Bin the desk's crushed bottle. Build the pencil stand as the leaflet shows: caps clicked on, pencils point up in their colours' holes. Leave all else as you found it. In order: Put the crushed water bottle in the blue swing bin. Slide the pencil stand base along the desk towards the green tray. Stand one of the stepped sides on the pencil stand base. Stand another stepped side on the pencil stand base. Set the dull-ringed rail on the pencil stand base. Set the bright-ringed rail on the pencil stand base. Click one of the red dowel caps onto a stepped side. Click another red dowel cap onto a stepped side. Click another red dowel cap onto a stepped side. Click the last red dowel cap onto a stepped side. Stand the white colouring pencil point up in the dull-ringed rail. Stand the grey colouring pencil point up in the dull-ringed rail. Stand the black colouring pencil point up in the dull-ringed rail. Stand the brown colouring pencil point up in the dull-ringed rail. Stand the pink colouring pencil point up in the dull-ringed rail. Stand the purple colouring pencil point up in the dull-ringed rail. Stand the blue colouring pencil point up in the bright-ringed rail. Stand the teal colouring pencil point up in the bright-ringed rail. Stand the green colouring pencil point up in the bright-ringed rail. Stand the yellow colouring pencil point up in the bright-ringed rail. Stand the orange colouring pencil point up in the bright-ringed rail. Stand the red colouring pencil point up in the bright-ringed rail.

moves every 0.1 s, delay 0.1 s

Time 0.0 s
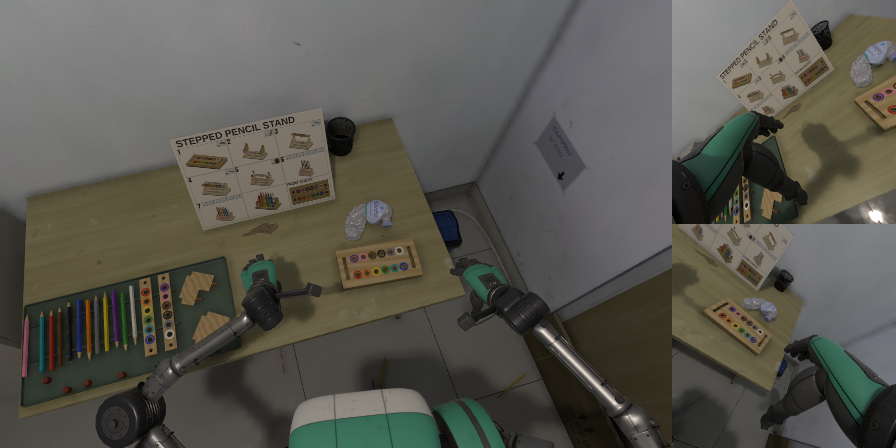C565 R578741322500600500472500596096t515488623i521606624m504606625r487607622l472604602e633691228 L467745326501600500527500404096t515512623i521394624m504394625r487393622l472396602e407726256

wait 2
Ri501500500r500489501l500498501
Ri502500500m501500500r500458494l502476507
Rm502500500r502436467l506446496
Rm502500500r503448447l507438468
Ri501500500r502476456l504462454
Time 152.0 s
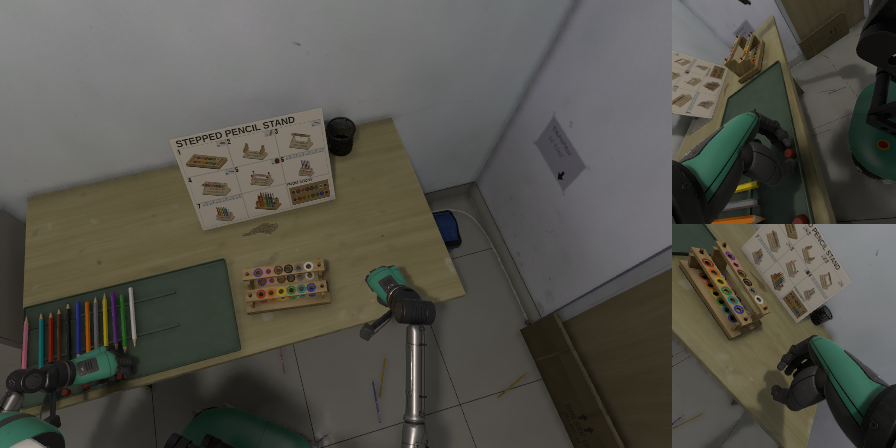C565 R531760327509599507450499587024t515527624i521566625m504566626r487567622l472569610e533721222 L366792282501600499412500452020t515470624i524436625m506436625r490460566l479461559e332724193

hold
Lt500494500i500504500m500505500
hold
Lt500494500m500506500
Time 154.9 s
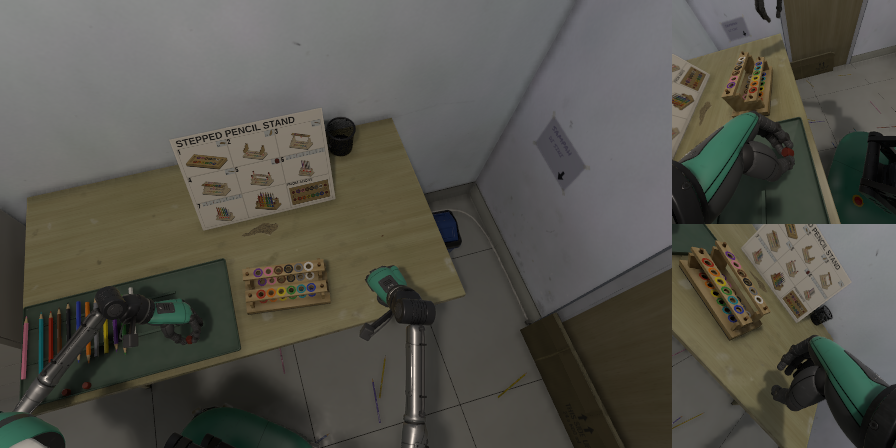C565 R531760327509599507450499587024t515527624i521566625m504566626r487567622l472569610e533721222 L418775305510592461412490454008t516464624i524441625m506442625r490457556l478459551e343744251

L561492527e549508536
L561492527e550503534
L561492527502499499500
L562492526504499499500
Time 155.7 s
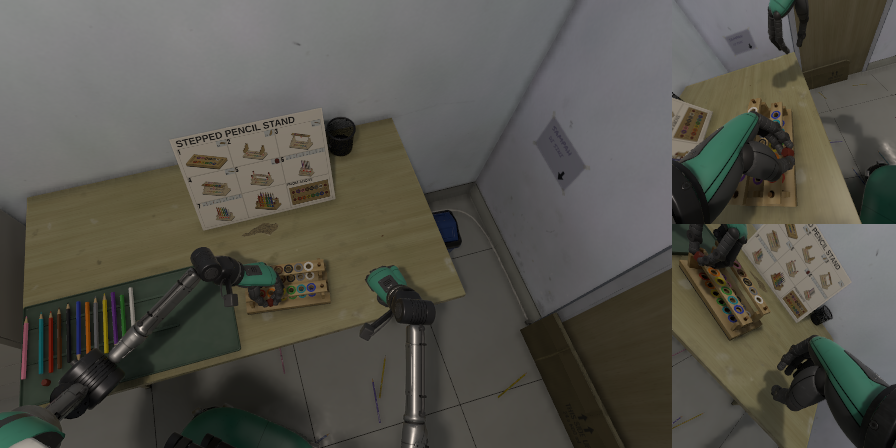C565 R531760327509599507450499587024t515527624i521566625m504566626r487567622l472569610e533721222 L469768327507595471412492453008t515464624i524441625m506442625r490457556l478459551e382737280

L562492524520500504500e540468525
L553497520518500503500
L538506512513500502500
L521513505508500501500
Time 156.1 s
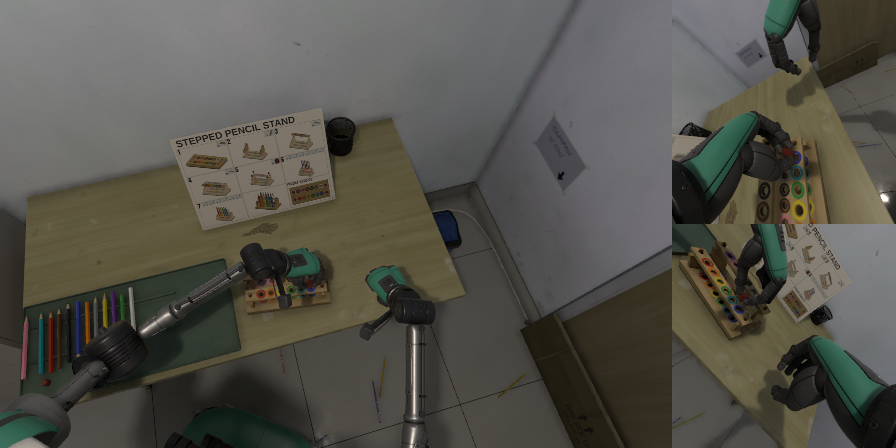C565 R531760327509599507450499587024t515527624i521566625m504566626r487567622l472569610e533721222 L491766337501600494412498452008t515464624i524441625m506442625r490457556l478459551e397726286

L509512501
L503509499
L501505499
L501502499
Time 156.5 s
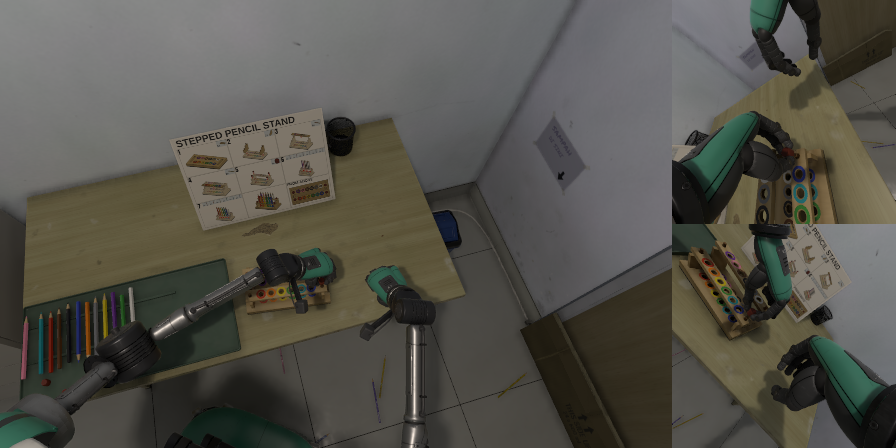C565 R531760327509599507450499587024t515527624i521566625m504566626r487567622l472569610e533721222 L495770338500600499412500452008t515464624i524441625m506442625r490457556l478459551e400726285

hold
hold
hold
L500503499
L500507499500500499500
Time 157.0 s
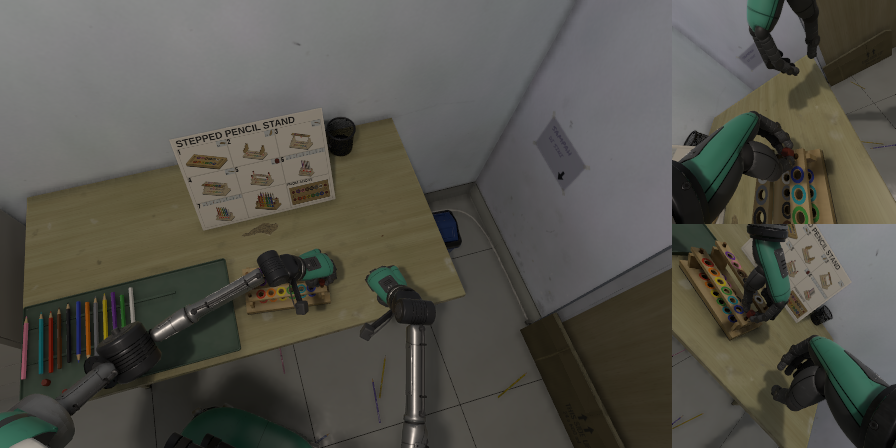C565 R531760327509599507450499587024t515527624i521566625m504566626r487567622l472569610e533721222 L495771338501600499412500452008t515464624i524441625m506442625r490457556l478459551e400726285

L500508499
L500507499
hold
L500503500
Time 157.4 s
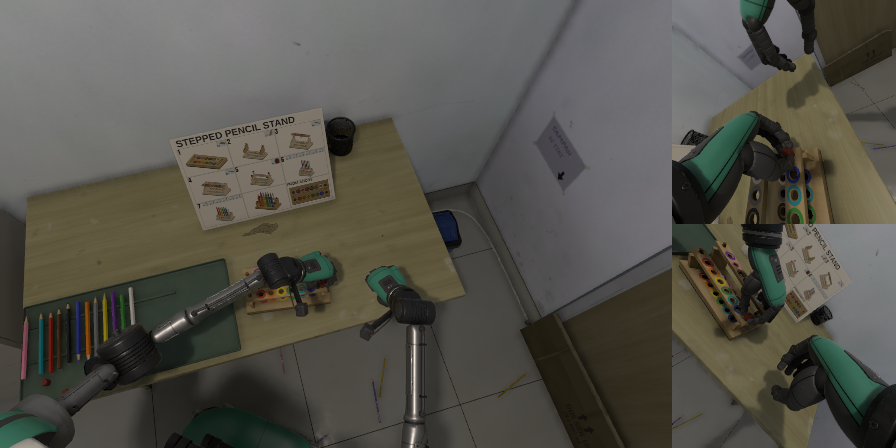C565 R531760327509599507450499587024t515527624i521566625m504566626r487567622l472569610e533721222 L495774338501600499412501452008t515464624i524441625m506442625r490457556l478459551e400727284

hold
L500501500
hold
hold
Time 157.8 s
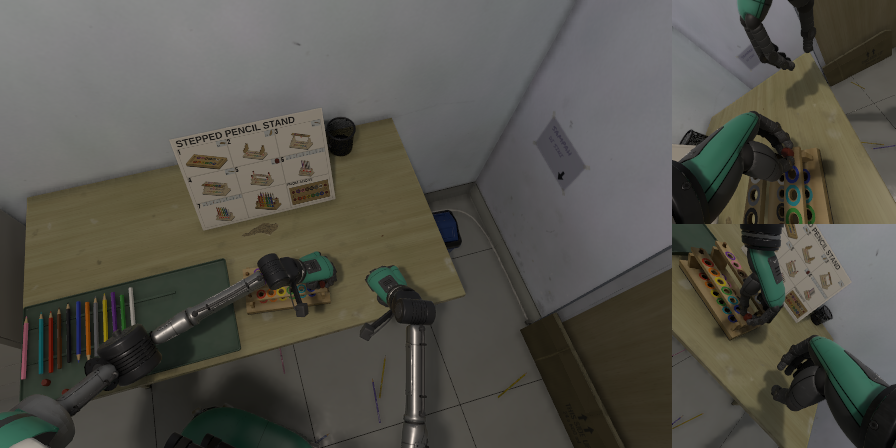C565 R531760327509599507450499587024t515527624i521566625m504566626r487567622l472569610e533721222 L495775338501600499412501452008t515464624i524441625m506442625r490457556l478459551e400727284

Lt500492498i499504499m500504499
Lt500497500i500501500m500502500
Lt500501500i500499500m500499500
Lt500501500i500499500
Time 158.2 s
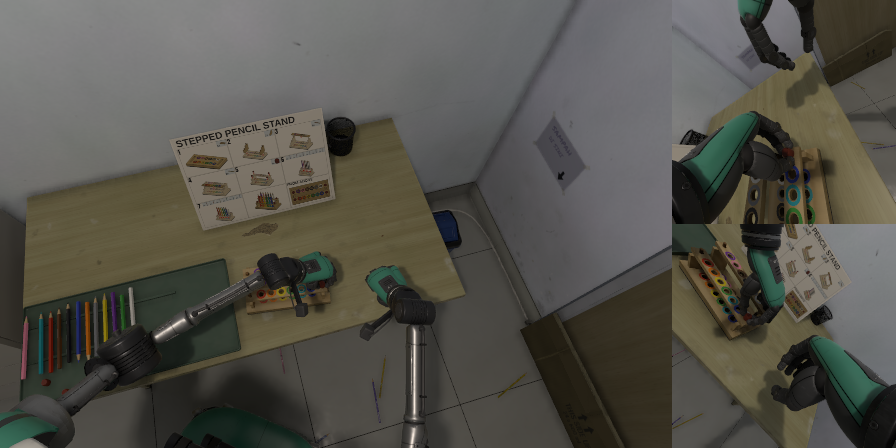C565 R531760327509599507450499587024t515527624i521566625m504566626r487567622l472569610e533721222 L495775338501600499412501452010t515465625i524440625m506441626r490457556l478459551e400727284

Lt500502499i500498499m500498499
Li500497500m500498500
Lt500504500i500495500m500496500
Lt500504500i500497500m500496500r500500501l500500501
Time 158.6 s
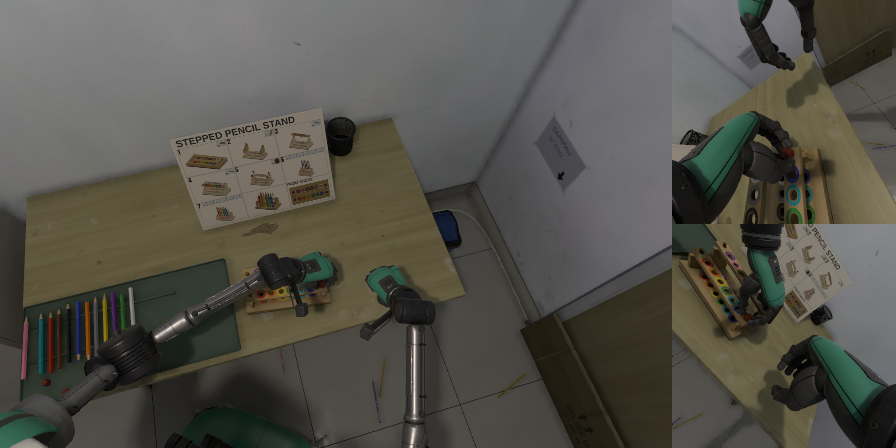C565 R531760327509599507450499587024t515527624i521566625m504566626r487567622l472569610e533721222 L495775338501600499412501452014t515467624i524438625m506439625r490457556l478459551e400727284

Li500499500r500503503l500500503
Lt500502500r500502506l500501503
L500498500r500501504l501502506
L502491501r500500503l500501503
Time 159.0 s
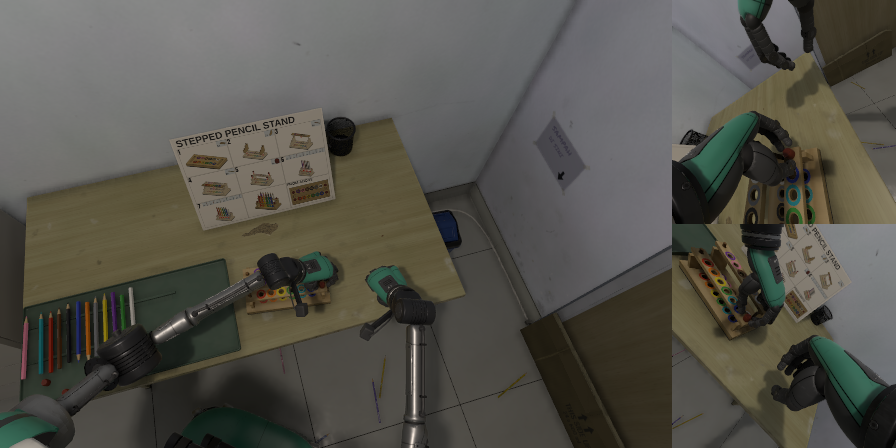C565 R531760327509599507450499587024t515527624i521566625m504566626r487567622l472569610e533721222 L495775338501600499412501452020t515471624i524436625m506435625r490459560l478459554e400727284

L504484502r500500502l500500503
L510488504501501501500r500500502l500500502
L513498506r500500502e516485505
L510508505m501500500r500500502e511487505
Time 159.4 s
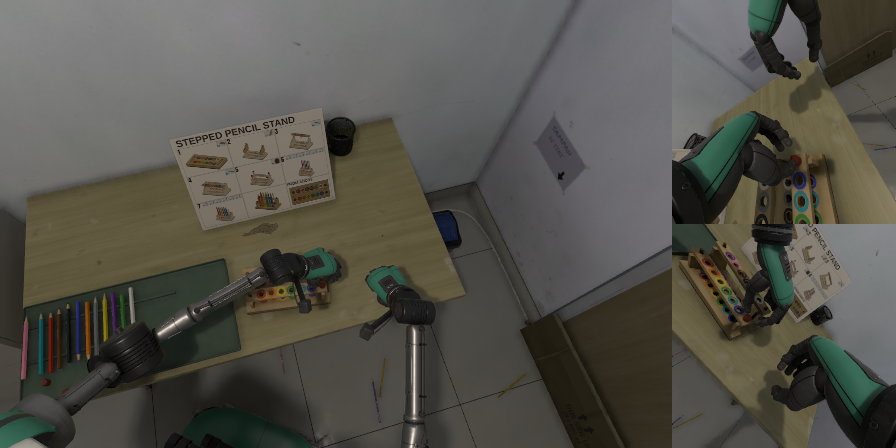C565 R531760327509599507450499587024t515527624i521566625m504566626r487567622l472569610e533721222 L499771339500600500412500453020t515471624i524436625m506435625r490459563l478460558e404723286

L504512503r500500502l501500501e504495502
L500515500e502501499
L498520499r500500501e500502499
L498521500l500501501e499501500
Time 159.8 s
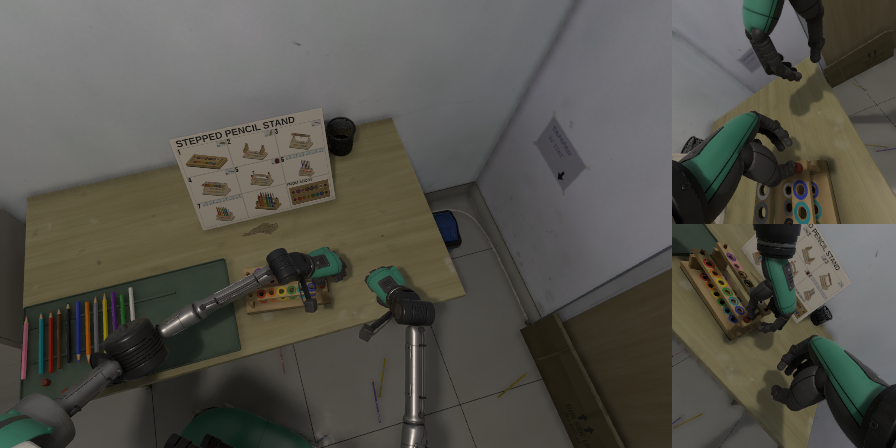C565 R531759326510599507450499586024t515527624i521566625m504566626r487567622l472569610e533721222 L500772340501600500412501453021t514471624i524436625m507435625r490459565l479460559e405721286

L497519501e496503500
L496508500t501502502e492504502
L494498499t501502502
L489498496t502503502
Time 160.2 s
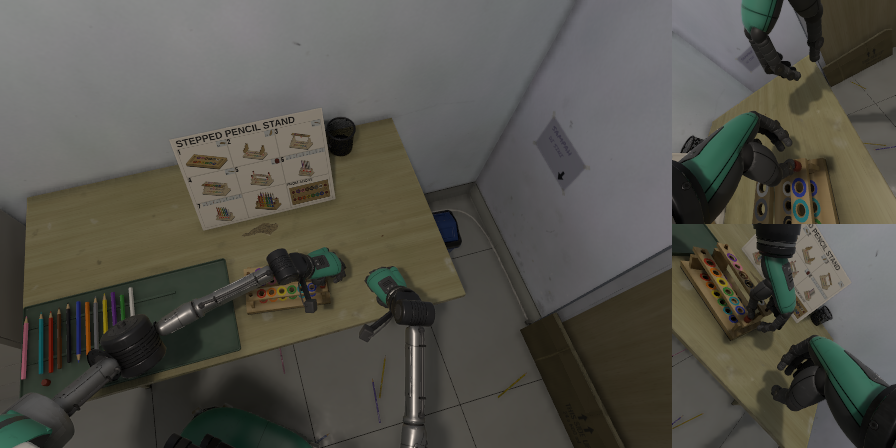C565 R531760326509599507450499587024t515527624i521566625m504566626r487567622l472569610e533721222 L499772340499600500412499453019t514470624i524436625m507435625r490459565l478461560e403720288

L486501492t501503501
L489507493t500501500
L495511496t499500499
L499509499
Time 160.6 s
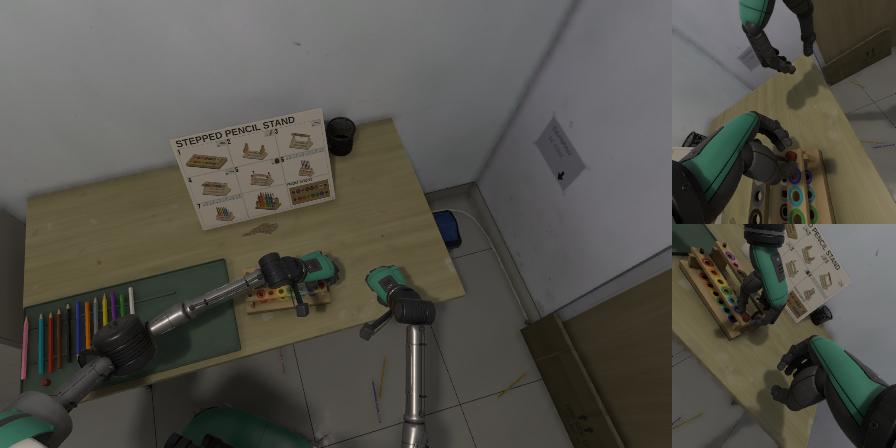C565 R531760326509599507450499587024t515527624i521566625m504566626r487567622l472569610e533721222 L495773337500600500412500453022t515472625i524436625m507435625r490459565l478461560e398723288

hold
hold
L500500500t500497500i499501500m500503500
Lt500495500i499503500m500505500
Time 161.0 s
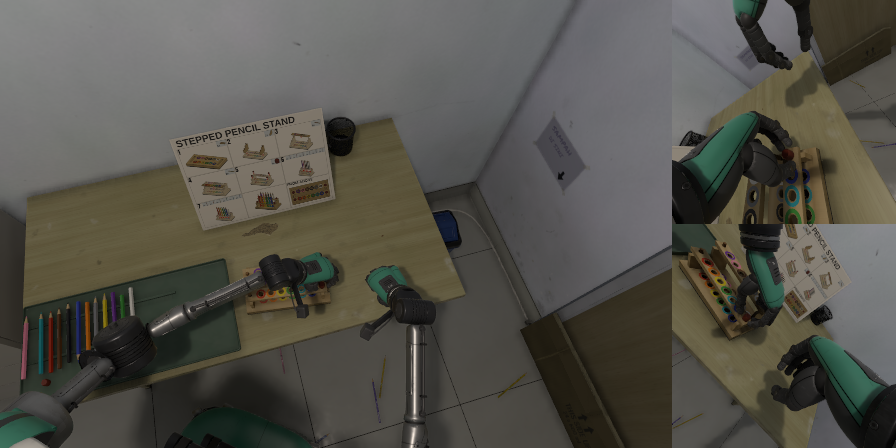C565 R531760327509599507450499587024t515527624i521566625m504566626r487567622l472569610e533721222 L495775338500600500412500453021t515471624i524436625m507436625r490459565l478461560e398724287

hold
Lt500496500i500503500m500505500
Lt500496500i500503501m499500500
Lt500501500i500503501
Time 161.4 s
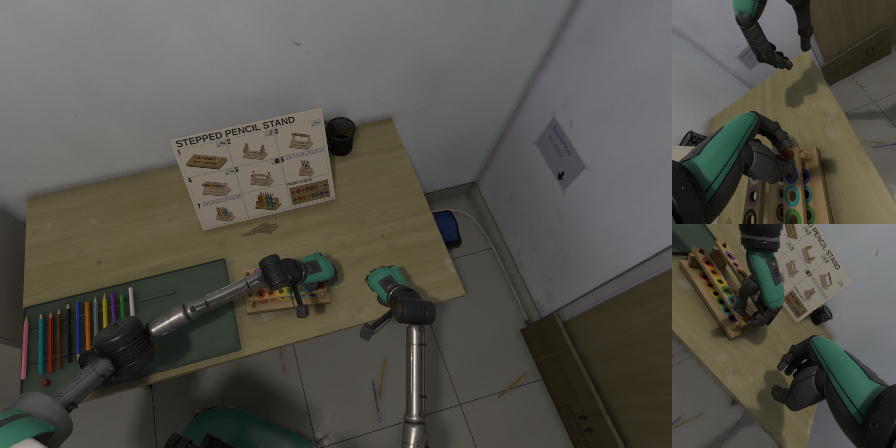C565 R531760327509599507450499587024t515527624i521566625m504566626r487567622l472569610e533721222 L495775338500600500412500453013t515467625i523439625m507440626r490459565l478461560e398724287

Li500504500
Li500506500
Li500506500
Lt500497499i500502499m500501499
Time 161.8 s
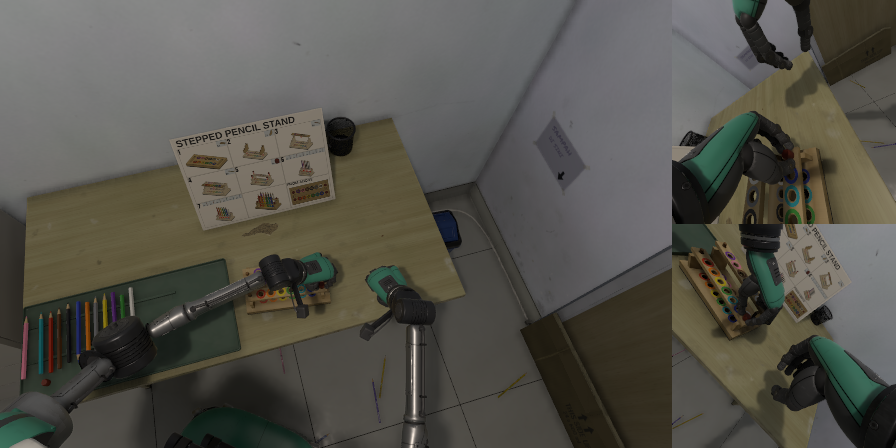C565 R531760327509599507450499587024t515527624i521566625m504566626r487567622l472569610e533721222 L495775338500600500412500453013t515469624i524443626m506439625r490459565l478461560e398724287

Lt501492498i499502498m500503499r500500498l501499498
Lt501494499r500500497l501500497
hold
L500498500t500495499i499503499m500503499r500500497l500500497
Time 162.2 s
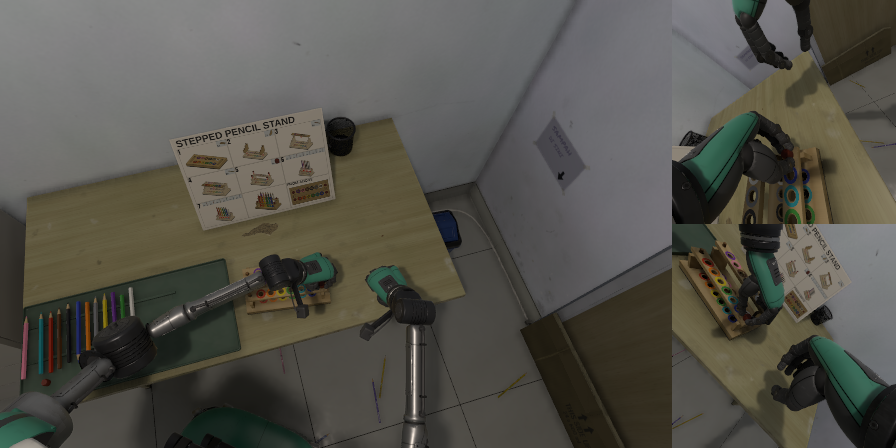C565 R531760327509599507450499587024t515527624i521566625m504566626r487567622l472569610e533721222 L495775338500600500412500453010t515466624i523443625m506440625r490459563l479461557e398724287

L500497500t500494499i499504499m500504499r500500497
L500497500t501493498m500504498l501499498
Lr500500497l501499498
L500498500l500499498
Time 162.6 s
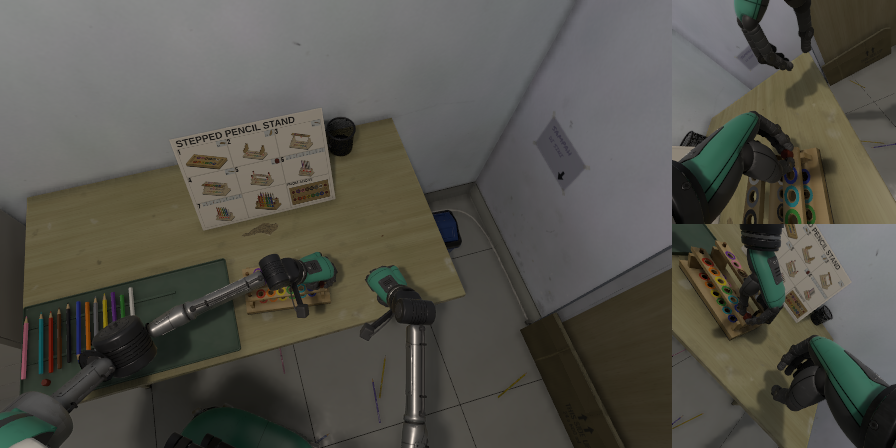C565 R531760327509599507450499587024t515527624i521566625m504566626r487567622l472569610e533721222 L495774338500600500412500453009t515466624i523444625m506441625r490459560l479460555e398724288

hold
Lr500499498l500499498
hold
hold
L500502499i500503499r499499499l500499499
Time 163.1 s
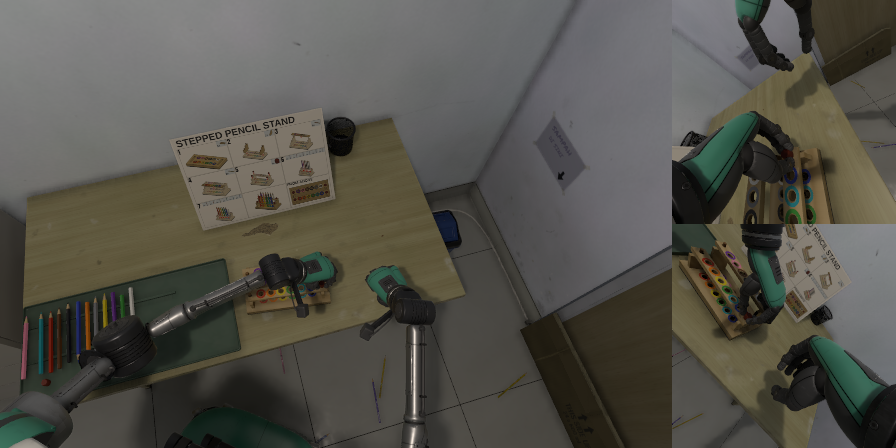C565 R531760327509599507450499587024t515527624i521566625m504566626r487567622l472569610e533721222 L495774338500600500412500453009t515466624i523444625m506441625r490459557l479459552e398724288

L499505499t500495499m500503499
Lt500498500i500501500m500501500r500499500l500501500
L500500500t500501500i499499500m500499500r501501501l500501501
L500498500t500501500i499498500m500499500
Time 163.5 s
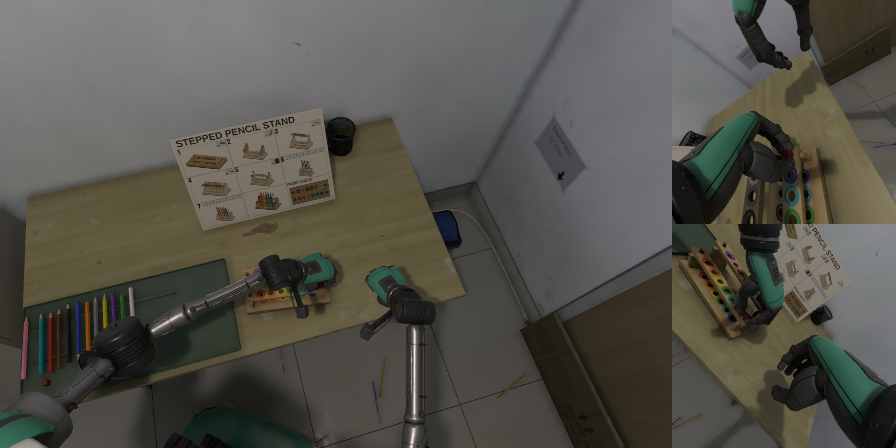C565 R531760326509599507450499587024t515527624i521566625m504566626r487567622l472569610e533721222 L495775337500600500412500453010t515467624i524443626m506440625r490458557l478459552e398724287

L500494500t500502500i500498500m500498500
L500481500t500502500i500497500m500497500
L496469499t500504500i500496500m500496500
L479470491t500502500i500494500m500498500r500500502l501500502
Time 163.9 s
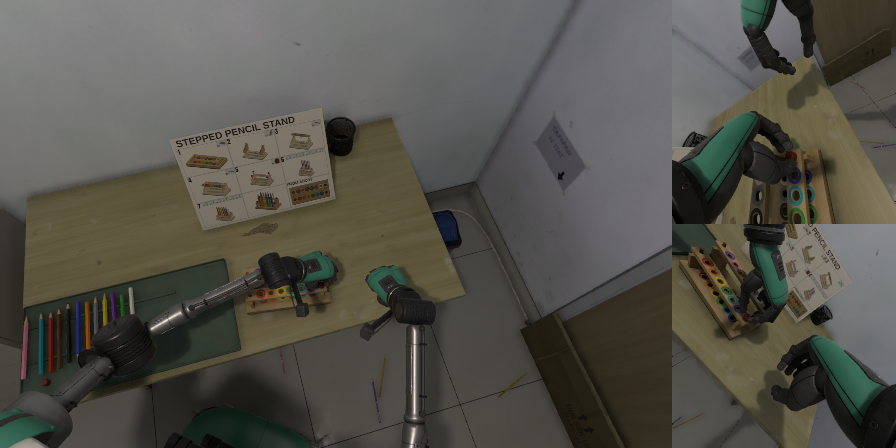C565 R531760327509599507450499587024t515527624i521566625m504566626r487567622l472569610e533721222 L495768337500600500412501453016t515470624i523440626m506437625r491459558l478459552e397723289

L459480483t500502500m500499500r499501504l500500503
L445495477l500501503
L439504474r500502503l500500503
L438509472r500500502e434509487
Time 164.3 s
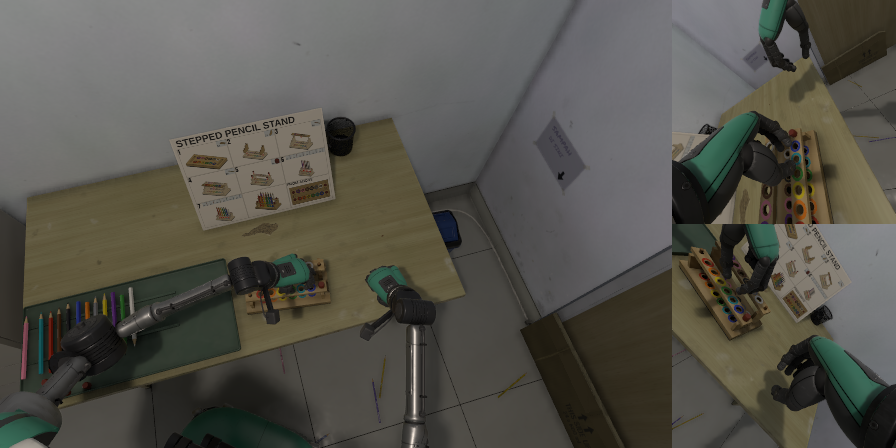C565 R531760327509599507450499587024t515527624i521566625m504566626r487567622l472569610e533721222 L478764331501600501412501452021t515471624i523435626m506436625r490460561l478460555e381727289

L438510472r500500502l500500502
L438510472r500500502
L438510473r500500502
L438510473r500500502l501500501
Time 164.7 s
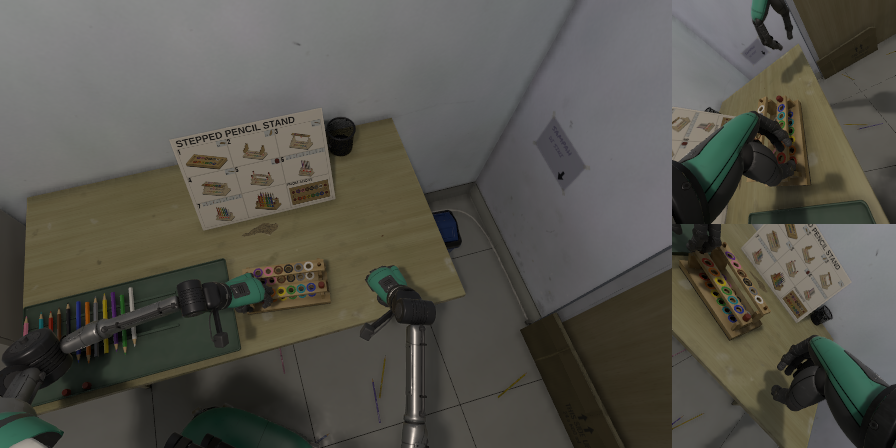C565 R531760327509599507450499587024t515527624i521566625m504566626r487567622l472569610e533721222 L452768320501600501412501452021t515471624i523435626m506436625r490461564l478460558e353730282

L438510473499501501500r500499502l501501502
L437509473
L438509473
L438510473
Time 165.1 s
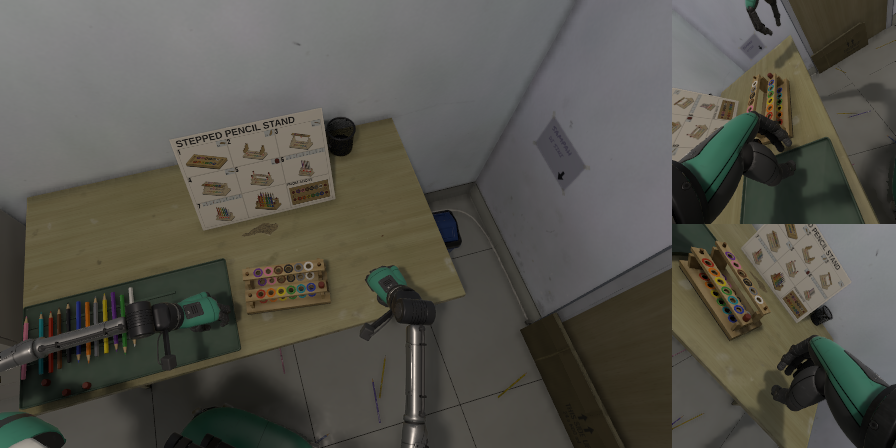C565 R531760327509599507450499586024t515527624i521566625m504566626r487567622l472569610e533721222 L422772308501600501412501453021t515471624i523435626m506436625r490460566l479461560e321713268

L438510473
L439509473
L440509474
L443508476
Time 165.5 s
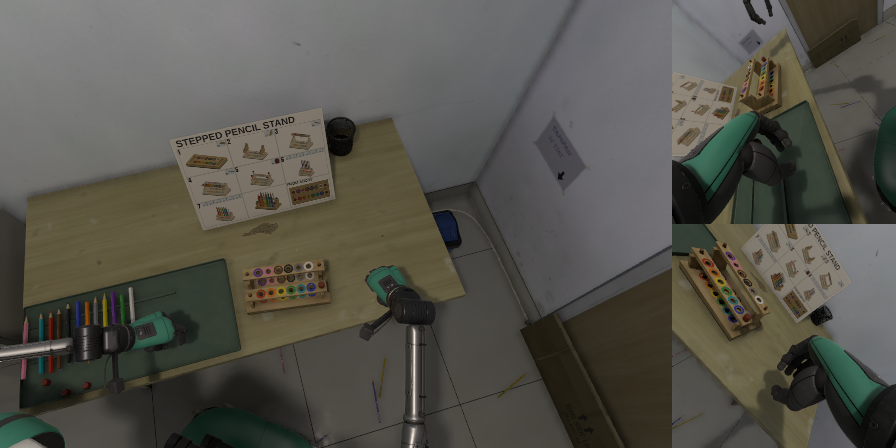C565 R531760326509599507450499587024t515527624i521566625m504566626r487567622l472569610e533721222 L396776298500600502412501453021t515471624i523435626m506436625r490460566l479461560e310678264

L446507477
L447507478499500500500
L447508477
L446509476
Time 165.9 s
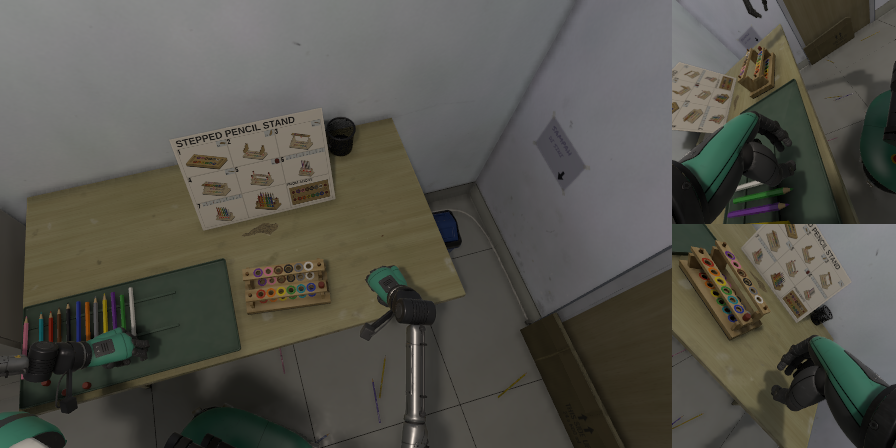C565 R531760327509599507450499587024t515527624i521566625m504566626r487567622l472569610e533721222 L374779289501600501412501453021t515471624i523435626m506436625r490460566l479461560e308664253

L444509474
L444509475
L455507479
L468505485
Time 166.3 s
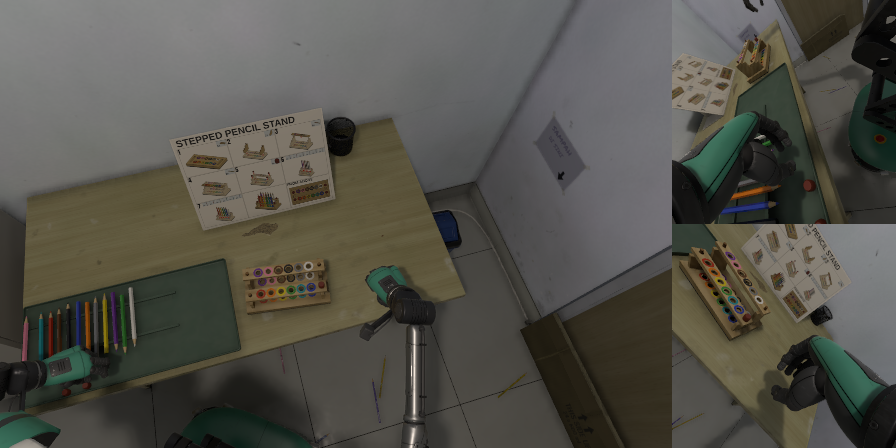C565 R531760326509599507450499587024t515527624i521566625m504566626r487567622l472569610e533721222 L354782280500600501412501453021t514471624i523435626m506436625r490460566l479461560e306661239

L481503492
L489502496
L495501498
hold
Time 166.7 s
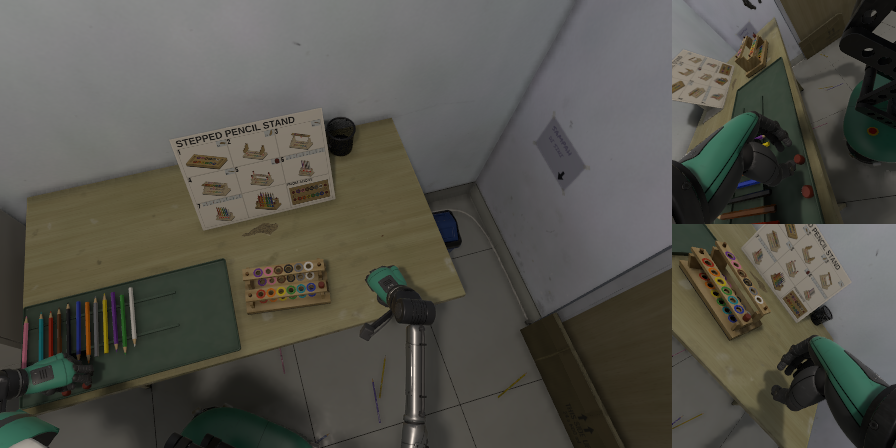C565 R531760327509599507450499587024t515527624i521566625m504566626r487567622l472569610e533721222 L346783277500600501411500454021t515471624i523435626m506436625r490460566l479461560e306660235

hold
L499510500
L498518499
L499517499
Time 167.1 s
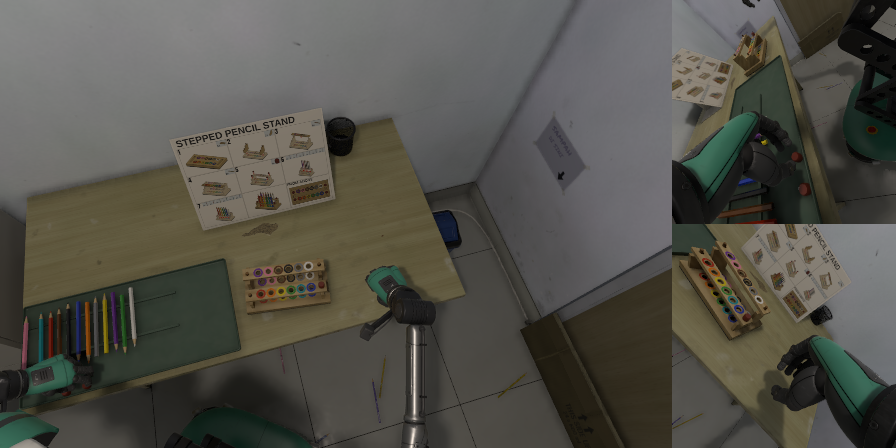C565 R531760326509599507450499587024t515527624i521566625m504566626r487567622l472569610e533721222 L346786277500600501411500454021t514471624i523435626m506436625r490460566l479461560e305662235

L499512500
L500510500
L500508500
L501505499
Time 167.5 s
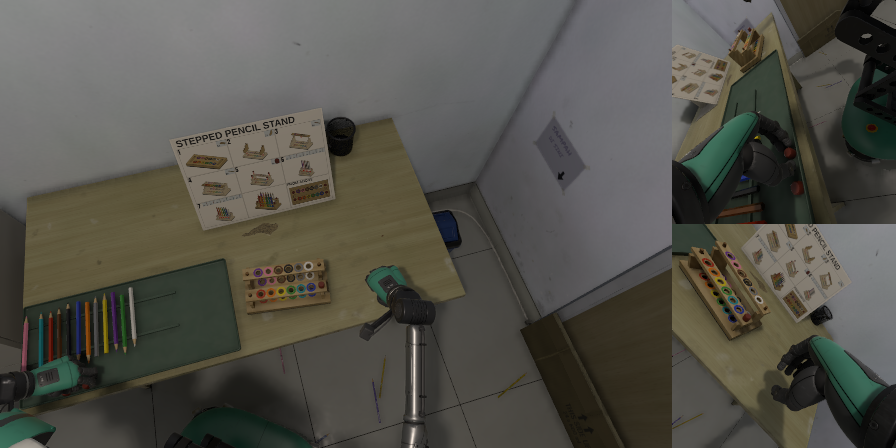C565 R531760327509599507450499587024t515527624i521566625m504566626r487567622l472569610e533721222 L345792277500600501411500454021t515471624i523435626m506436625r490460566l479461560e304668237

hold
hold
Lt500497500i500503500m500502500
Lt500495500i500506500m500505500
hold
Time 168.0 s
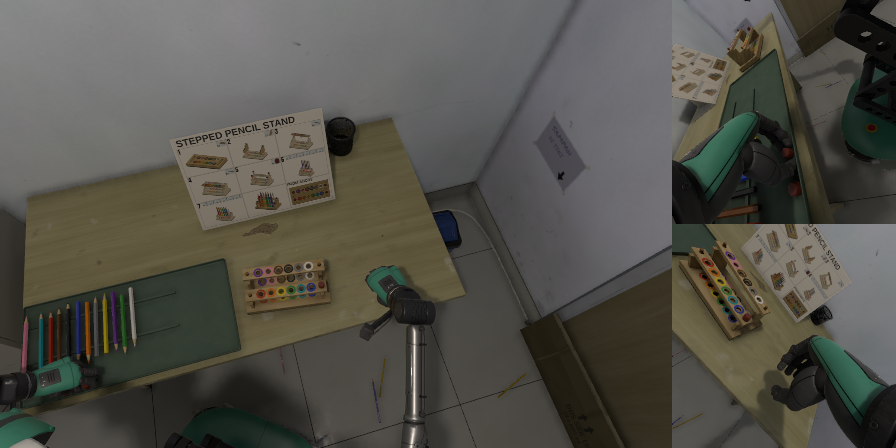C565 R531760327509599507450499587024t515527624i521566625m504566626r487567622l472569610e533721222 L345793276500600501411500454019t515470624i523436626m506437625r490460566l479461560e304668237

Lt500495500i500506500m501505500
Lt501500500i500506500m501505500
Lt501499500i500502500m500501500
Lt501494498i500503499m499501499r500500499l500500499
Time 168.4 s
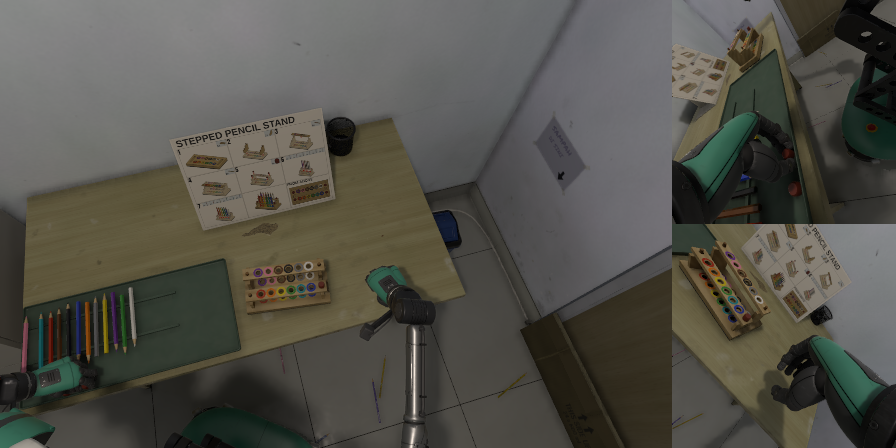C565 R531760327509599507450499587024t515527624i521566625m504566626r487567622l472569610e533721222 L345792276500600501411500454012t515469625i524442626m507442626r490460566l479461560e304668237

L499500500t501488496i499503498m499502498r500500497l500500497
Lt501486496i499505498m500504498
Lt501489497r500500497l501500497
Li499507497m500505498r500500497l501499498
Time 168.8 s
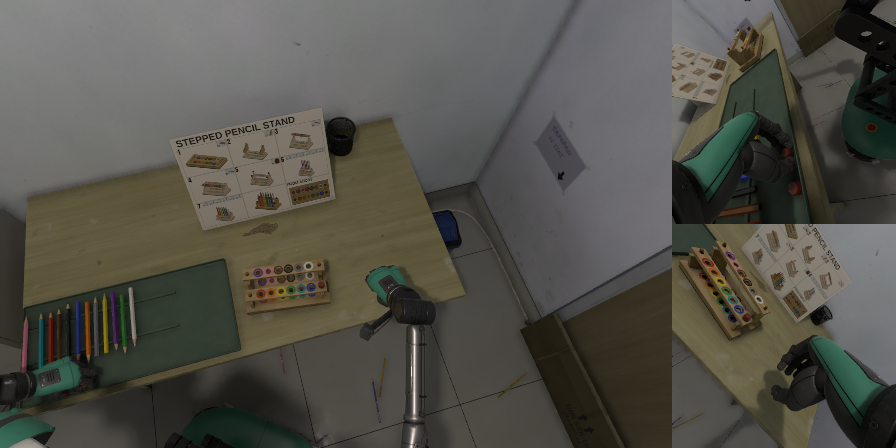C565 R531760327509599507450499587024t515527624i521566625m504566626r487567622l472569610e533721222 L345792277500600501411500454009t515465624i524441626m506441625r490460564l479461557e304668237

Lr500500497l501499498
Lt500490497r500500497l500500498
L501497500r500500497l500500498
L502483501500499499500
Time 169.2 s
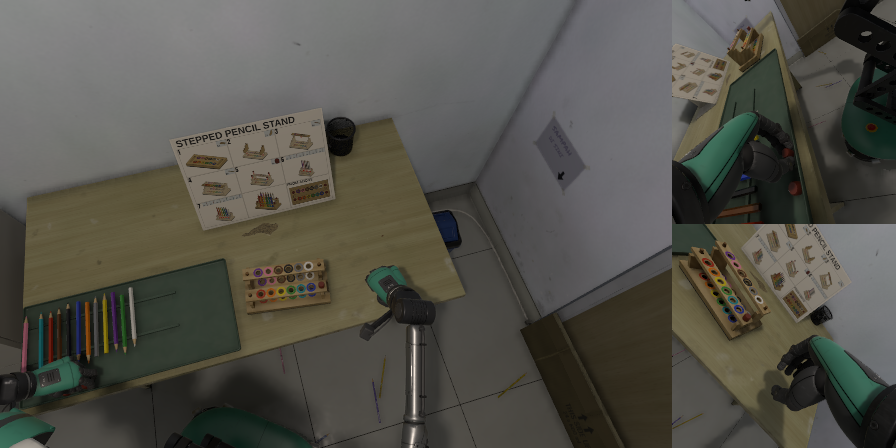C565 R531760327509599507450499587024t515527624i521566625m504566626r487567622l472569610e533721222 L345792277500600501411500454008t515465624i524442625m506442625r490460560l479460554e304668237

L506470503500497500500r500499497l500499498
L524468513500489500500
L543474524500481500500
L554482530500478500500r499499499l500499499
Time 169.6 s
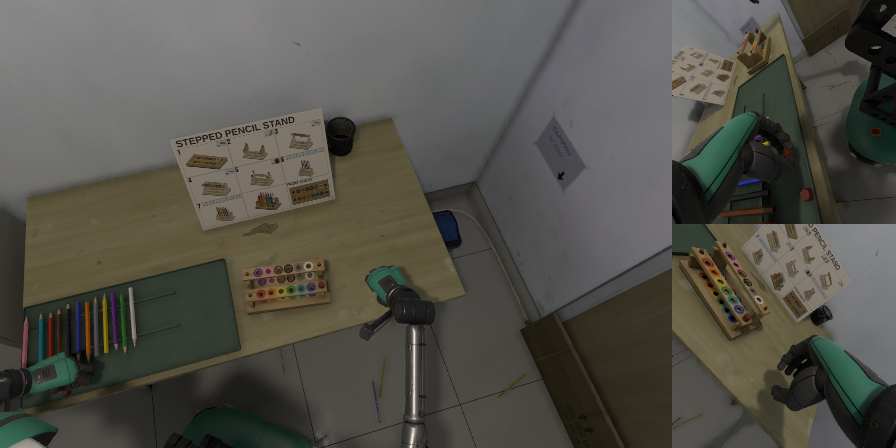C565 R531760326509599507450499587024t515527624i521566625m504566626r487567622l472569610e533721222 L352782280500600501417500444008t515465624i524442625m506442625r491459557l479459552e305661235

L557488531500480500500
L558490532500485500500
L558490533501489500500r500498499
L558490533501494500500
